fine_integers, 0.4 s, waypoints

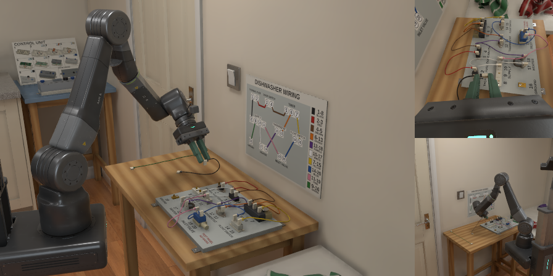R 504 142 124, 31 -60 -74, -89 -45 -1, 17. Base. Camera 215 -1306 723, 19 92 -34, 98 -21 -1
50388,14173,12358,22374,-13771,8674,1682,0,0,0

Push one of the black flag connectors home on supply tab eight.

47336,12377,7125,20447,-15471,8322,3,1,-11,0
